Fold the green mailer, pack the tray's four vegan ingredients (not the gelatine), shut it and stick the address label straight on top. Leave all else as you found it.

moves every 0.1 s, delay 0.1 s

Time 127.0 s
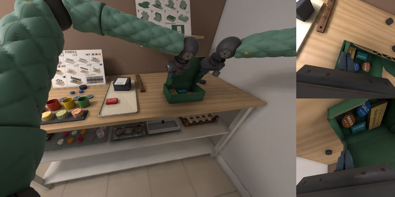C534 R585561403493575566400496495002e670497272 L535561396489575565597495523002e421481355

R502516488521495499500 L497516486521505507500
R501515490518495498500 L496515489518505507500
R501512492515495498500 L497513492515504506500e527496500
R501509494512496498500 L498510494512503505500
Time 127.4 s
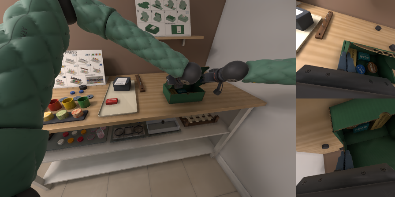C534 R586568399488553584401500486002e680513264 L535568391488554584599500514002e430477354

R500506496508498498500e506517499 L498506496508502504500
hold
L498500499501500500500
hold
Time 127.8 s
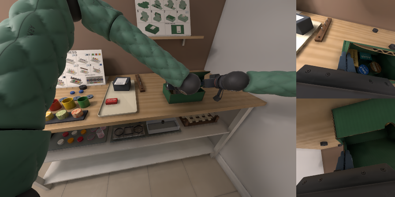C534 R586569398487547588401502485002e681517263 L534569390488547587599502513002e434476353

L499499499
L499499499500500500513
hold
L499499499
R499498499500500500500
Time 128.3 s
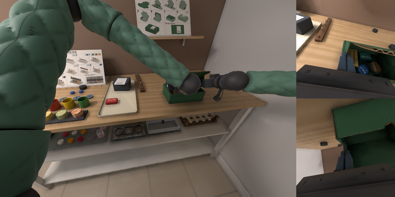C534 R586569398487547587401502484002e681517263 L534570390488547587599502512015e434476353

L500495494
L501489482
L497483480498504499500e493487490
L487480490492513497500e457487486
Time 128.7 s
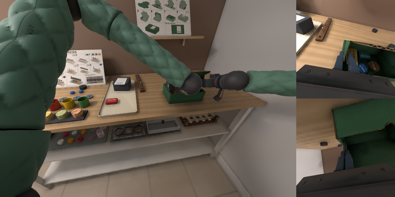C534 R586569398487547587401502484002e681517263 L535567386489547587599502512015e433473351

L478478500488520495500e423500488
L474482509487522495500e412517493
L475486516487522495500e417526493
L478488520487523495540e423530491
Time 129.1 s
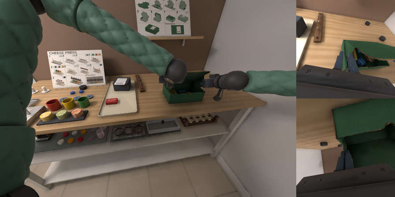C534 R586570398487547587401502484002e682517264 L526560387515561578599496484015e398476345

L481489521487523494540e433532490
L483490522486524494540e446526487
L488491523486524494540e463524493
L498493523487523494535e479529506
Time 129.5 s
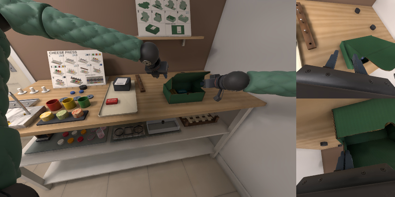C534 R587570398487547587401502484002e682517263 L519556397544572553586481453065e373487339

L504497522488522495500
L510500522488522495500
L518502523487523495500
L524503522488523494500
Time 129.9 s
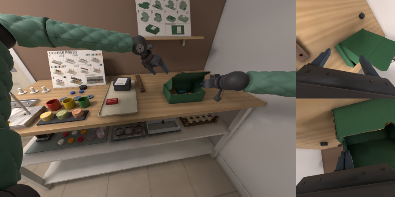C534 R587570398487547587401502485002e682517263 L522555407562575521566465433090e372505349

L530505521487524494500
L535507520486525494500e551551543
L541510519486525494500e564548542
L545514516486524494500e574547539
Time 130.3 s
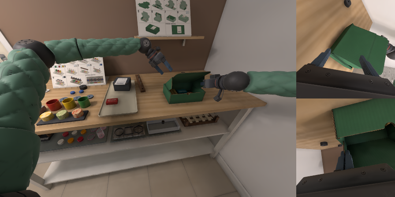C534 R587570397487547587401502485002e682517262 L536558417569570482536445424090e391525365

L548518508487522494500e577550534
L544523495492515496500e560553523
R499498499500500500513 L535524486496507498500e541544514
L523518485499502499500
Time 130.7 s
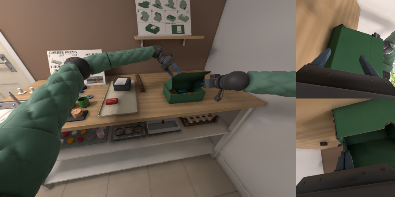C534 R587570397487547587401502484002e682517262 L555567418565560453511432428090e414543375

L514511488
L505505494
hold
hold
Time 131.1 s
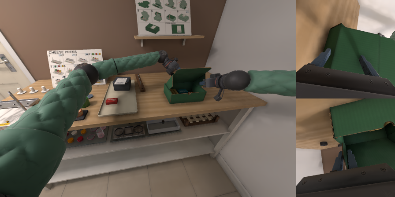C534 R587569397487547587401502484015e682517262 L560571415565559452510431428090e416546376

R500496495
R501490482
R501483472498498497500
R497479468491492490500e503490483
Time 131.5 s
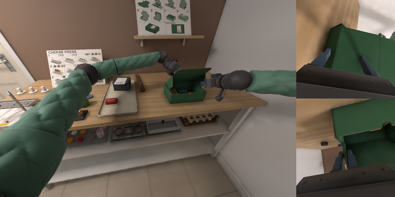C534 R587567392487547587401502484015e684517256 L560571415565559452510431428090e416546375

R493478469484487483500e498485492 L499499498
R488480474480483479500e490473504
R486484480478480478500
R484484485478477478500
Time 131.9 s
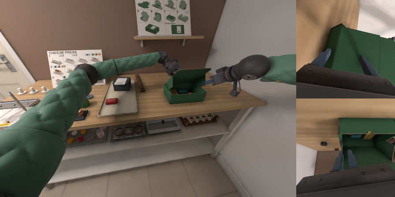C534 R584559381486569571410520462015e680506254 L560571415565559452510431428090e416546376

R485485485480474479495
R486486486483470483500
R486487487484467486495
R487489488486465490497e488495524
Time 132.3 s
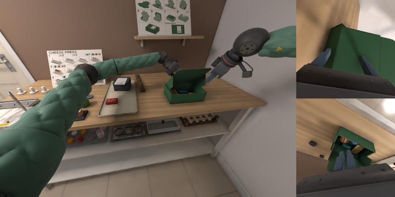C534 R579553375486589542441527424007e674497262 L560572415565559452510431428090e416546376

R486489489488464494497e490499524
R487489491490463497500e494507524
R488491492491463500500e494511527
R489493493491463503500e494514527
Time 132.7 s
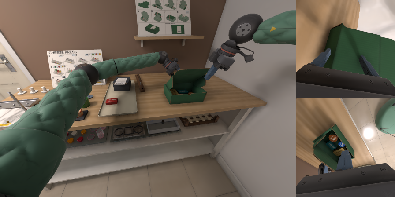C534 R574549371477596516491515401000e671498269 L560572415565560452510431428090e416546376

R489493493491462506500e494516529
R489493494492463508500e493518530
R490493494493463509500e491518532
R490494494493464511500e490519533
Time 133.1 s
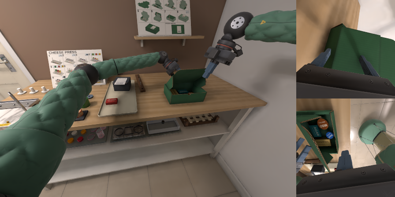C534 R570547368467594488545505411000e669504279 L560572415565560452510431428090e416546376

R490495495492464512500e488519535
R490496495492464513500e485520538
R491496496492464513500e482520539
R491496496492464513500e479518539
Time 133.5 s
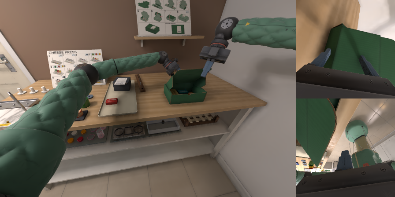C534 R566545366465584459584509446000e664512293 L560572415565560452510431428090e416546375

R491497498493467513500
R491501502494472511500
R493504506495479507500
R495503504497488504500
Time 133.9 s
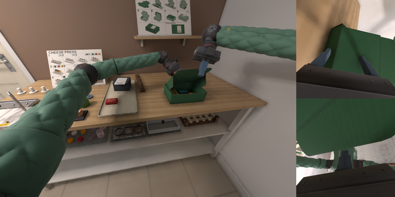C534 R563545367475574437597521486000e656518305 L560572415565560452510431428090e416546375

R498500500499496501500
R500498498
hold
hold
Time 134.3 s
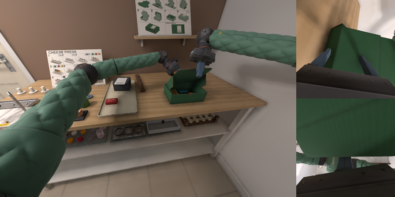C534 R562546367478572434597523493000e655519307 L560572414565560452510431428090e416546375

hold
R498499500 L499499499
L500499499
R498498499
Re495499505
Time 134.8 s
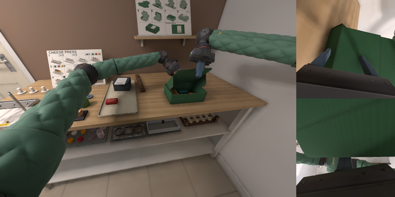C534 R562546368478572434597523493000e655519307 L560572415565560452510431428090e416546375

hold
hold
R499503499501500500500 L500502496
R500506499502501500500 L500505494499501500500
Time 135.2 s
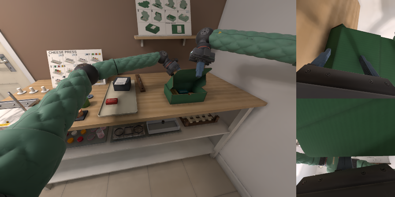C534 R562546368478572434597523493000e655518307 L560572415565560452510431428090e416546375

R501508499503501501500 L500507493
R501508499503500501500 L500506493499501500500
R501507499502500500500 L500504495
R500506499502500500500
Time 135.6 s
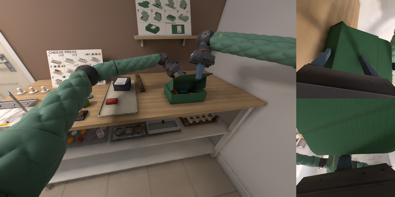C534 R563550368477574437597524493000e657520306 L561574412564558450509430430090e416548375

R499511496503500500500
R498518494504500500500e503509500
R498525493506501501500e506513498
R498529496510500501500e508515496
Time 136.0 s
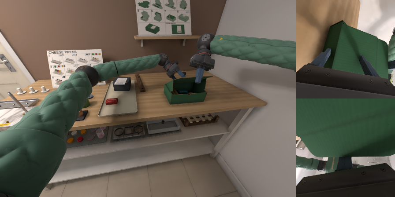C534 R563556366477577441597525494000e660523303 L561575412564559450509430429090e416548376

R498532502515500502500e510515493
R498530508520500503500
R499524512523500503500
R499517513523500503500
